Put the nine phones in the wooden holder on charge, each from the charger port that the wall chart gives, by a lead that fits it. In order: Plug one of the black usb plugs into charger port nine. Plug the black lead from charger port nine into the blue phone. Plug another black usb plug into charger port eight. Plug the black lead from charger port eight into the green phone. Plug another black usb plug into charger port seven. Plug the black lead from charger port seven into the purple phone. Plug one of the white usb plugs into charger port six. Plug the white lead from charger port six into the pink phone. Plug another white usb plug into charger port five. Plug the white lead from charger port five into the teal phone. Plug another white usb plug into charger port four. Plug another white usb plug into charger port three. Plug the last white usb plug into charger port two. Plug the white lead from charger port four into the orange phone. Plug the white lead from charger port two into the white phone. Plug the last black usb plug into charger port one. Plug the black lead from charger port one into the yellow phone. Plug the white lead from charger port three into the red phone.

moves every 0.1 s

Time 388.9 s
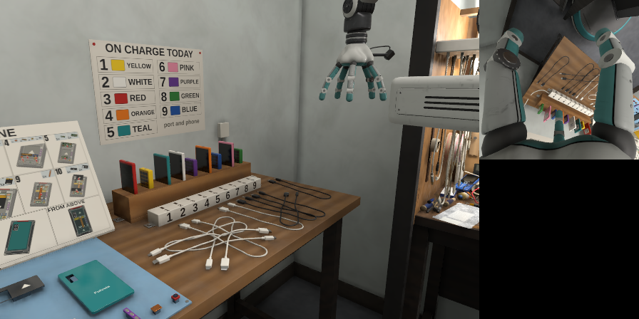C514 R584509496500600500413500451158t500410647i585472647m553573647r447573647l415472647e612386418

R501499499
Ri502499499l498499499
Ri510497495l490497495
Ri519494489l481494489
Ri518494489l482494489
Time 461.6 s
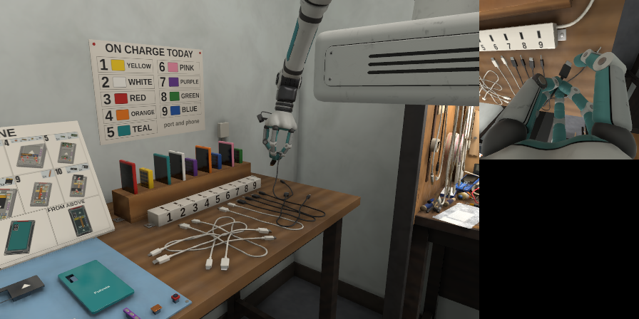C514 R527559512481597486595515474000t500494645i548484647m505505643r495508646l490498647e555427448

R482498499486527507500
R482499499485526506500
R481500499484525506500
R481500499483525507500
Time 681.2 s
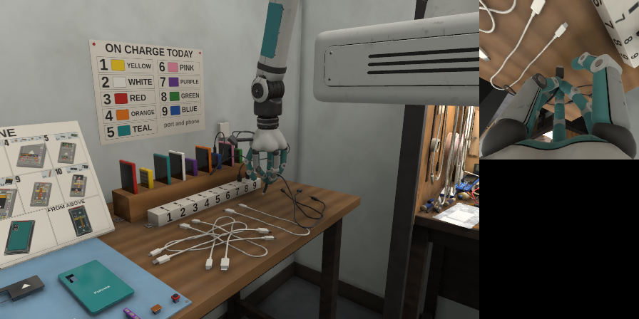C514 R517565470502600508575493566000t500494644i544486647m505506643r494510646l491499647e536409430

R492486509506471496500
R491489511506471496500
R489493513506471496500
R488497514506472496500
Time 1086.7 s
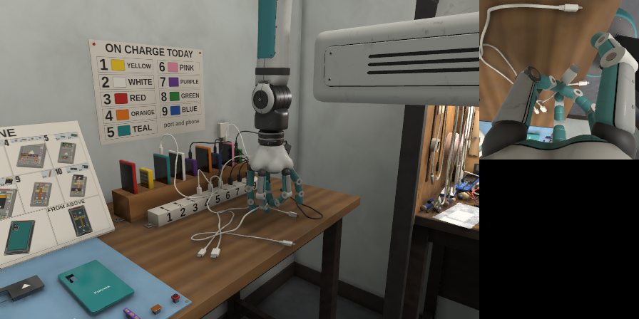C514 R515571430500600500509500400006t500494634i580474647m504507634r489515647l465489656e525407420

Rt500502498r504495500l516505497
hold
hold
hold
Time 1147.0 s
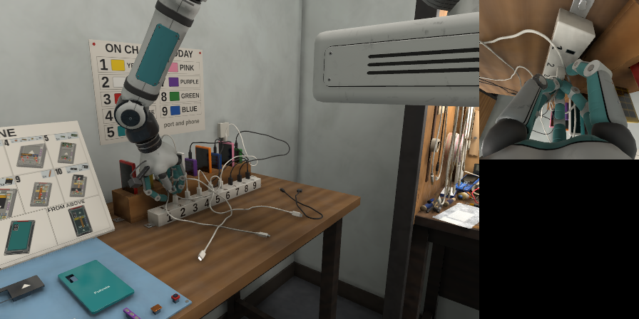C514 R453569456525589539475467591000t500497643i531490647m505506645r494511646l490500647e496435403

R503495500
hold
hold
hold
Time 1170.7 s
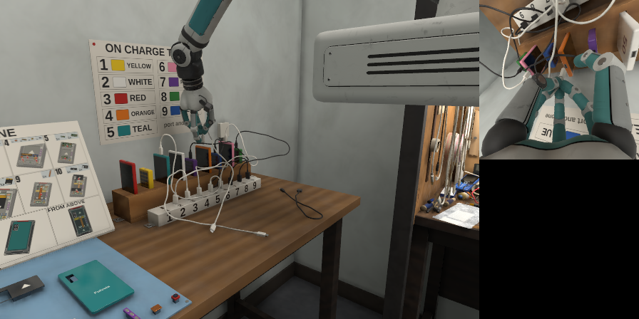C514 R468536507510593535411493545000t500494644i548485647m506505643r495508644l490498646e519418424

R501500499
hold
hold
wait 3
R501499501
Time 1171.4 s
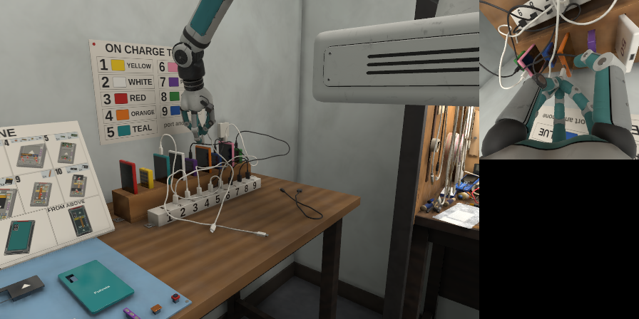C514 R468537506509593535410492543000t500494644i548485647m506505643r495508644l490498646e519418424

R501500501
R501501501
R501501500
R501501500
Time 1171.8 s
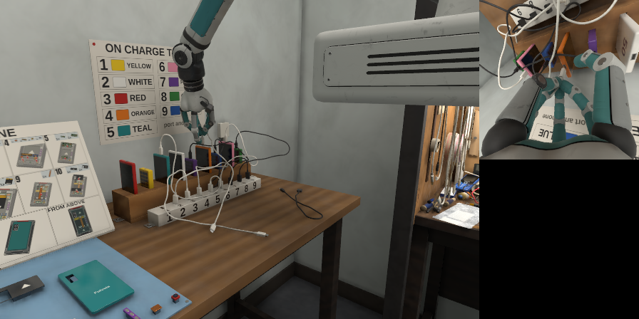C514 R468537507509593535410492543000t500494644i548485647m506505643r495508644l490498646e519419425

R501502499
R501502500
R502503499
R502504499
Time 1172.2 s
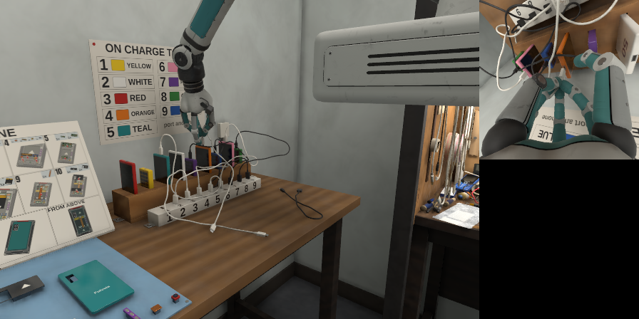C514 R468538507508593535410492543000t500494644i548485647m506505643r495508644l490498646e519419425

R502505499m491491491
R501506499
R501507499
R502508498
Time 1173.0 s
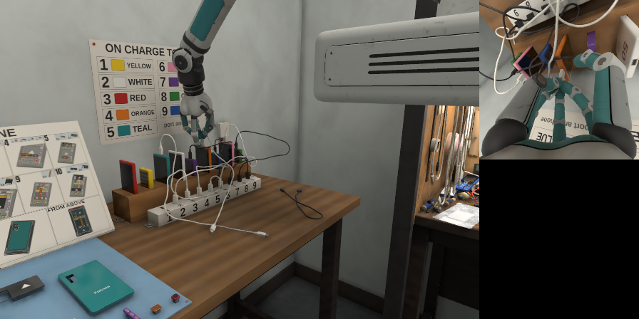C514 R467540506508593536410491543000t500495643i548484647m506506642r495508644l490499646e518420425

R503507500
R503504500
R503500499
R503499499
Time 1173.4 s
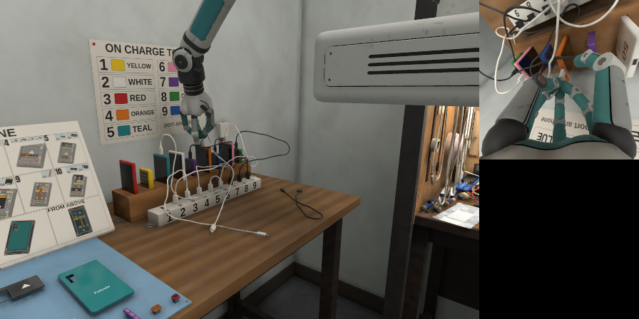C514 R468540507508593535410492543000t500495643i548485647m506506642r495508644l490499646e519420425

R502498500
R502498500
hold
hold
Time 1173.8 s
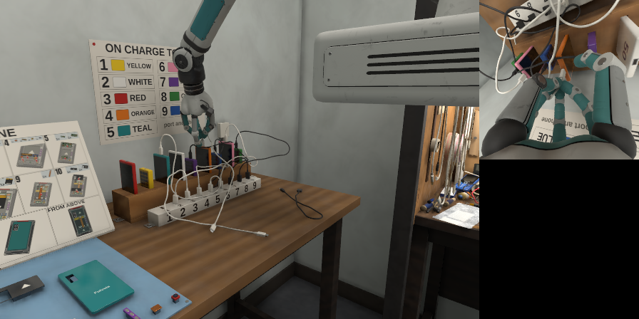C514 R468540507509593535410492543000t500495643i548485647m506505642r495508644l490499646e519420425

hold
Rt500491499m502507500r495505500l494496501
hold
Rt500491499r494505501
Rt500487502m505508502r494507503l494497500
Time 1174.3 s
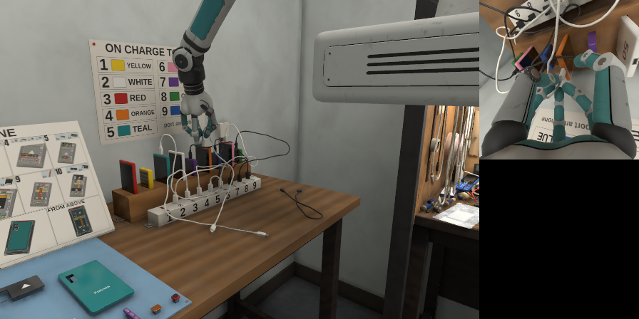C514 R468540507509593535410492543012t500487642i548485647m508511642r491512644l485496647e519420425

Rt500485503m506508503l494498500
Rt500484503m506508503l494498500
Rt500485503m506508503
Rm506508502
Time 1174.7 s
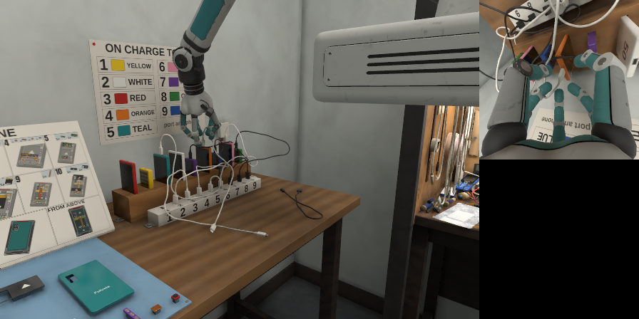C514 R468540507509593535410492543037t500467646i548485647m515521645r487517647l479493646e519420425

Rt500494501m506508502
Rm505506501
hold
hold
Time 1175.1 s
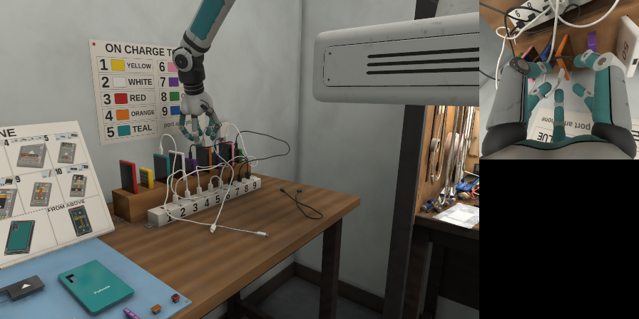C514 R468540507509593535410492543045t500463647i548485647m520527647r487517647l479493646e519420425

R500493492
R499487485
R499477478
R502471476498500500500
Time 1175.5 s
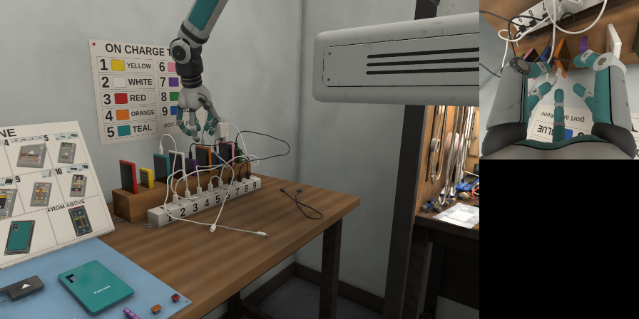C514 R467533500508593535410492543046t500463647i548485647m520528647r487517647l479493647e519414421

R510470478491500501500
R516474481485500502500
R517480486485500503500
R514486490488500504500
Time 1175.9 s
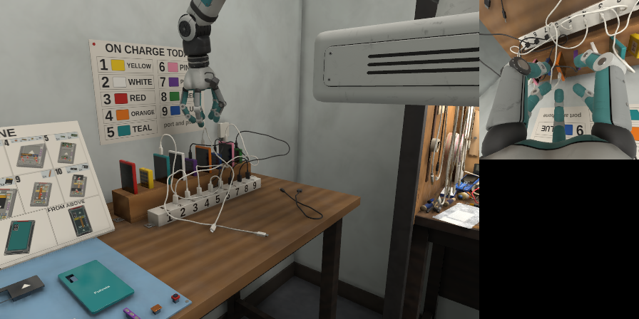C514 R472523492505598518410496544046t500463647i548485647m520528647r487517647l479493647e526404418

R508493494
hold
R501500499499500500500
R501499500
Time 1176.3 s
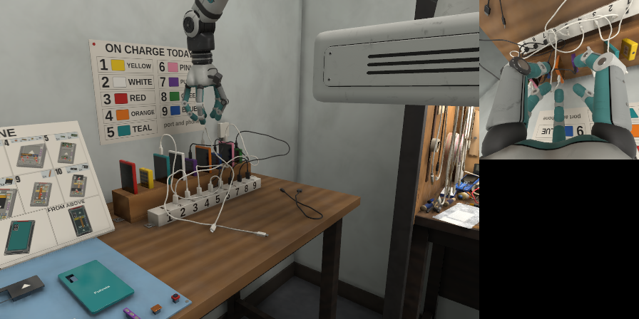C514 R473522490503599514410497544046t500463647i548485647m520528647r487517647l479493647e528403418

hold
hold
hold
R512499482t500496496i553483492m503505496r502497486l439480502
R522498463499500500500t500500492i565479482m501502492l409470483
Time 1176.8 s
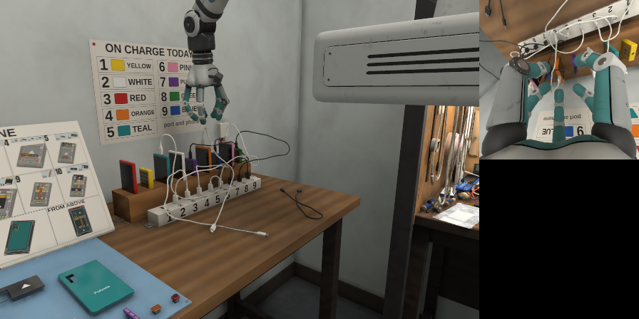C514 R475522488503599514410497544046t500463646i556482649m521528646r488516644l471490650e529401417

R528497450498501501500t500504488m499499488
R529499446496501501500t500508489m496495489l453485476
R525506444495500501500t500510493m495493493
R518515444495499501500m494492497
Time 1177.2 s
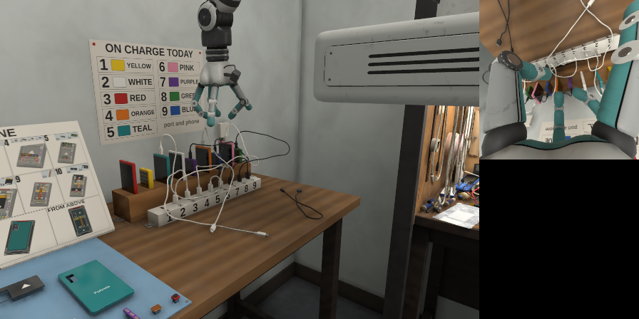C514 R486523465502599510411497545037t500470634i612464630m518525633r490514633l389464631e535389406

R510525446495498501500t500505499m494491499
R503533449495497500500t500505500m494492500
R498540455495496499500t500506500m497496500
R495546463495497500500t500505500m498497500
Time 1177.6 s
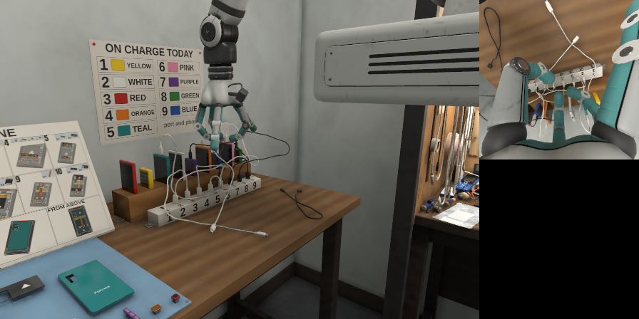C514 R487536443502600504409500541025t500477633i613464629m512516633r489514633l388464630e531390403

R493553478496500500500t500505500
R491556491497502501500t500501499i499500501m499498499r501499499
R492550498t500504497i496501504m497496497r503496497l502501502
R495539501500501502500t500501500i500499500m499500500r500500499l500500499
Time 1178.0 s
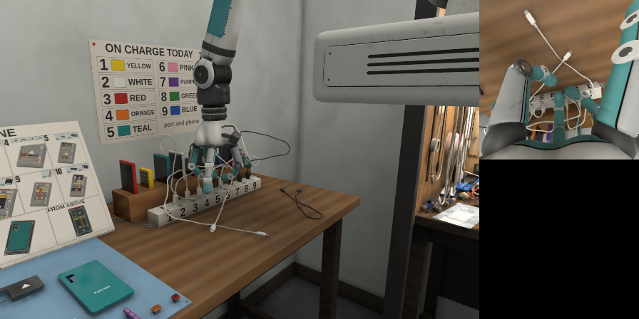C514 R483559437501600499409502542020t500481632i612464630m511514632r490513632l388464630e518405410

R498521501r499501501
Ri502499498
Ri501500499m501501501
Rl499500500
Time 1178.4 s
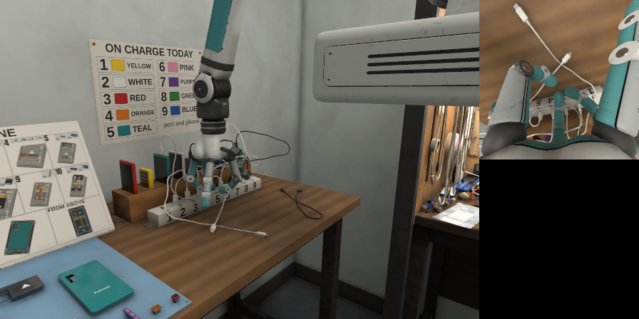C514 R482565438500600500409500543020t500482633i613463629m510515632r490514633l388464629e515409412

Rl500500501
Rl500500501
hold
hold
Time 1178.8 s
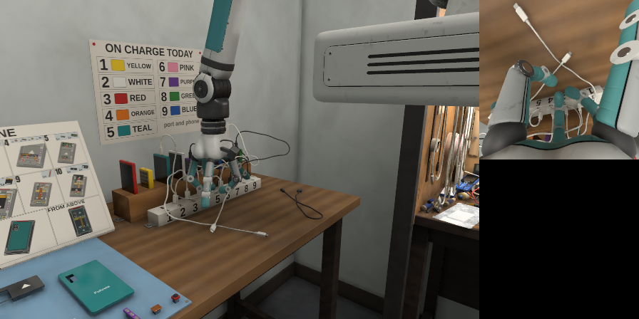C514 R482565438500600500409500543020t500482633i613463629m510515633r489514633l387464630e515409412

R501511500
R501523500
R501528500500499500500
R501527500
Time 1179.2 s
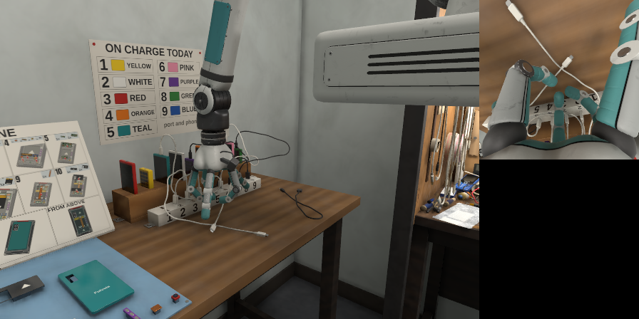C514 R482573438500600500409500542020t500482633i613463629m510515633r489514633l388464630e512416414

R501526500
R502524500
R501520500l499499499
R501516500
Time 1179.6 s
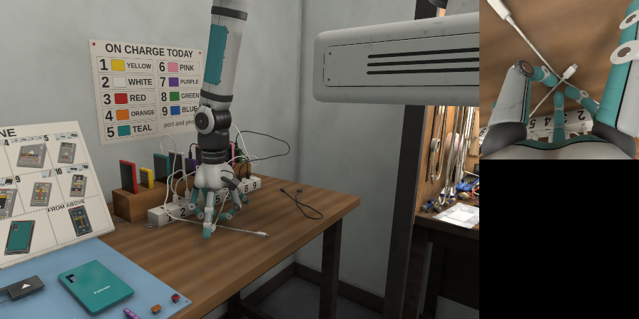C514 R482584438500600500409500542020t500482633i613463629m510515633r489514633l388464630e509425417

R501510500
R502506500
R501502500
hold
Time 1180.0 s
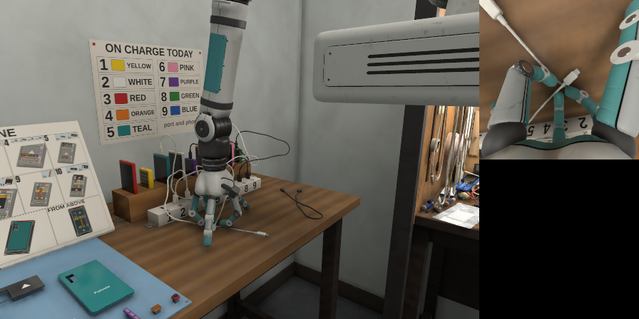C514 R482587438500600500409500542020t500482633i613463629m510515633r489514633l387463629e508428418

hold
hold
hold
hold
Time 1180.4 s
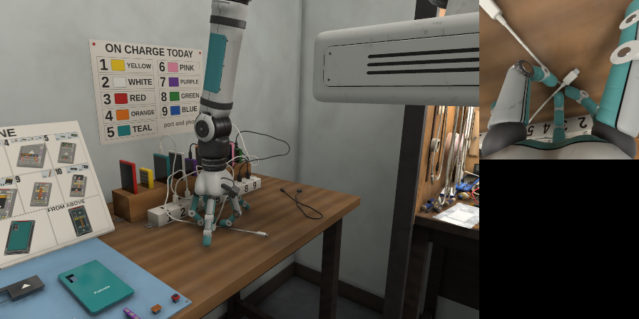C514 R482587438500600500409500542020t500482633i613463629m510515633r489514633l387463629e508428418

Rt500504500m498497500r502497500
Rt500505500m497496500r503496500
Rt500505500m497496500r503496500
Rt500505500m497496500r503496500
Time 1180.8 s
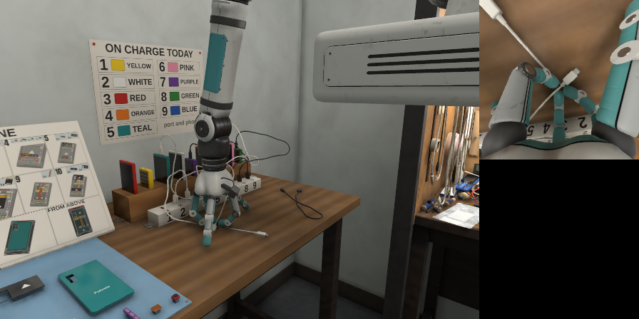C514 R482587438500600500409500542014t500485633i613463629m509512633r491512633l387463629e508428418

Rt500505500m497496500r503496500
Rt500505500m497496500r503496500
Rt500505500m497495500r504496500
Rt500505500m496495501r505495501
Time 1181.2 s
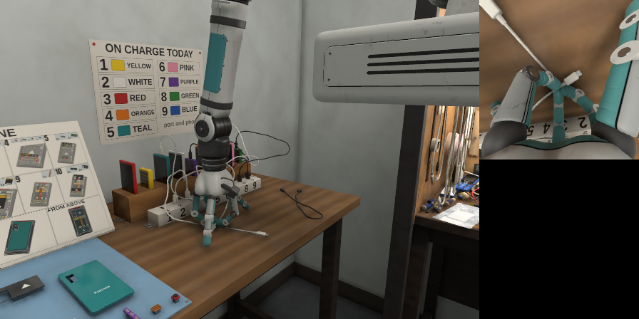C514 R482587438500600500409500542004t500491633i613463629m506508634r493508634l387463629e508428418

Rt500506500m499499499r505494501
Rr506494499
Rt500506495m495494496r505495495
Rt500507492i496501504m493491495r506493493l502501502
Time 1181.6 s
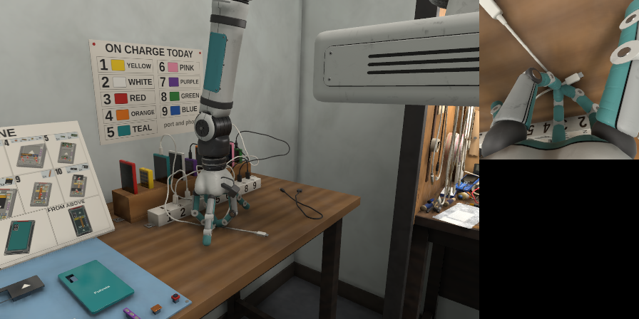C514 R482587438500600500409500542001t500492636i613463629m507508635r495506637l387463629e508427418

Rt500506493i495502504m494492496r505494494l503501503
Rt500507494m495494496
Ri498501502
Ri498500501
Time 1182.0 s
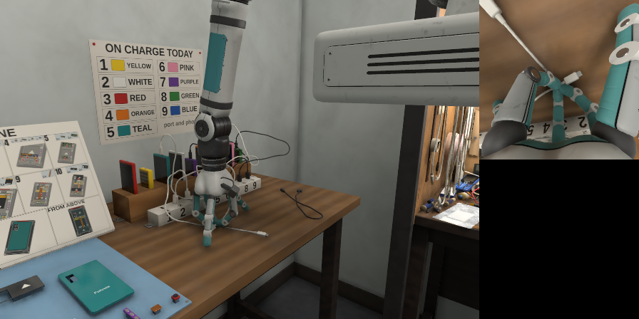C514 R482587438500600500409500542000t500491635i609465633m505506635r494505636l390464632e508428418

hold
hold
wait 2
R502494500
R502487500
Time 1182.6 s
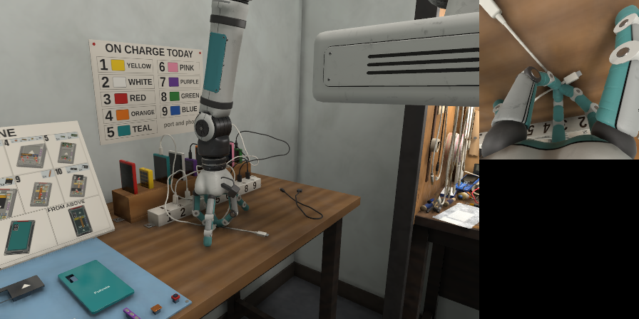C514 R482586438500600500409500542000t500491635i606465634m505506635r494505636l390464632e508427418

R501477500
R501471500i499501501l501501501
R501471500i499501502l502501501
R501476500i498501502l502501502
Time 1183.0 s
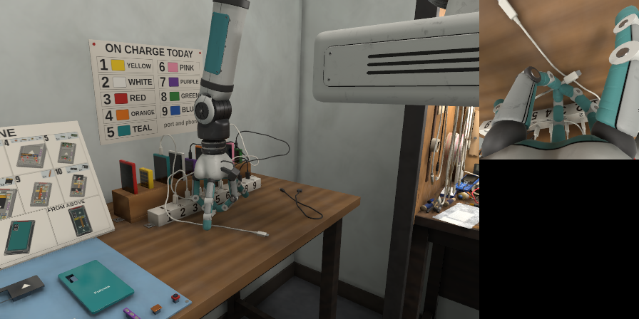C514 R482576438500600500409500542000t500491635i606466635m505505635r494505636l392465633e511418415

R501486500i497501502l502501502
R501494500i499500501l504501503
Ri499500501l501500501
hold
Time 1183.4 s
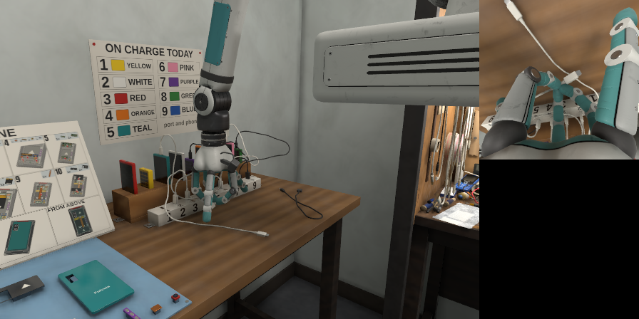C514 R482572437500600500409500542000t500491635i604466637m505505635r494505636l394466635e512415414

Ri500500499l501500500
Ri501500499l500500499
Ri500500499
Ri499501501l502501501
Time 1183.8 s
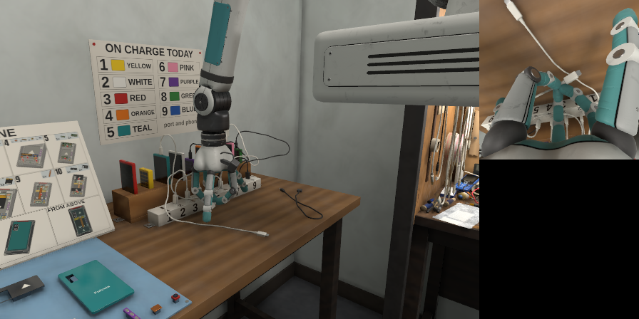C514 R482572437500600500409500542000t500491635i603467637m505505635r494505636l396466636e512415414

hold
hold
hold
Rl501500501
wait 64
Ri497501502r505496499l505502502
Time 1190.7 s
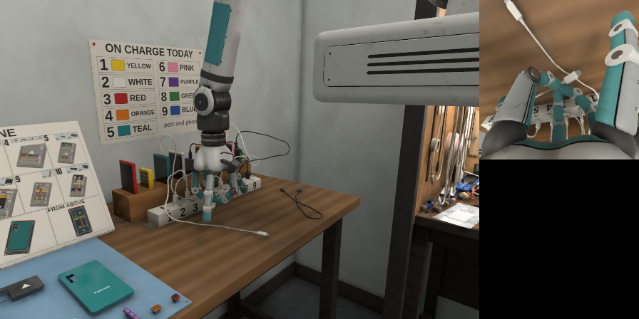C514 R482572437500600500409500542000t500491635i603467637m505505635r494505636l398467637e512415414

Ri489503506r494512507l512504507
Ri490503506r494512507l514505508
Ri491503505r493512507l514505507
Ri493502503r493510506l515505506
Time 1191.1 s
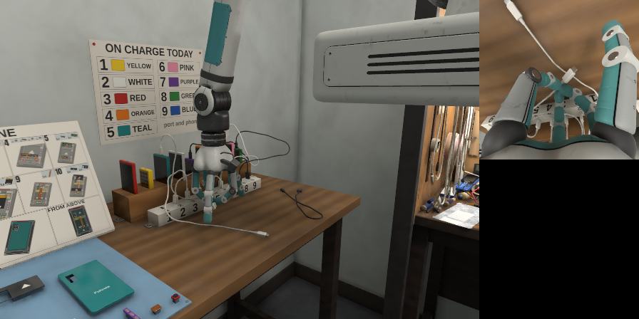C514 R482572437500600500409500542006t500493635i593470643m504506635r489515643l411471645e512415414

Rm496495497l515505505
Rt500505495i495501501l515505505
Ri495501501l515505504
Ri495502501l515505503
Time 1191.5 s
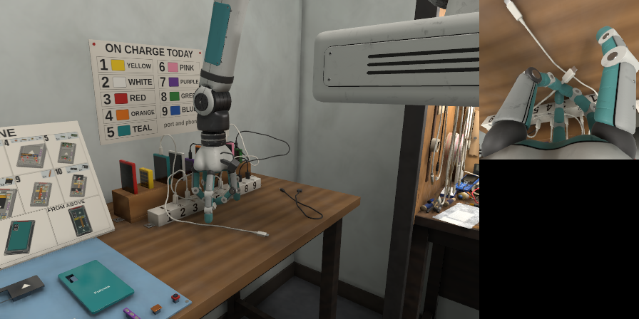C514 R482572437500600500409500542011t500493635i586472645m504505636r485521647l428477651e512415414

Ri494502501m497495497l515505502
Rt500505496i495502501l513504502
hold
Rr504495501l511503501
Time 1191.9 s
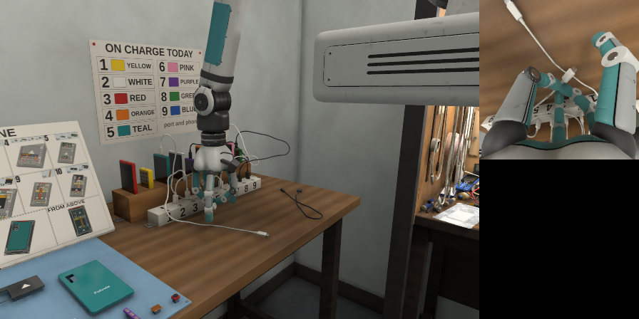C514 R482572437500600500409500542011t500493635i580474646m504505636r485521647l443482653e512415414

Rl511503501
Rr504494501l511504501
Rr504494500l511504500
Rr504494500l511504500
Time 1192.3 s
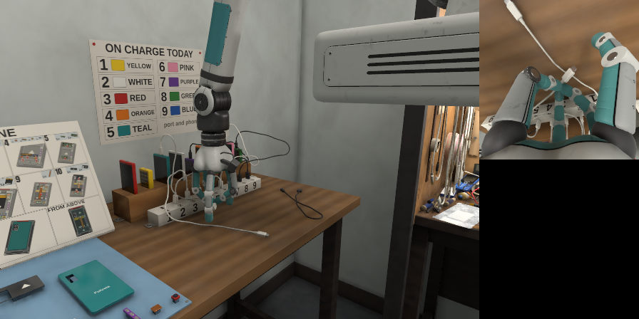C514 R482572437500600500409500542005t500494634i580474646m504505636r489516648l455486654e512415414

Rr504494499l512504499
Rr504494499l511503499
Rl511503499
Rr502497499l511503498
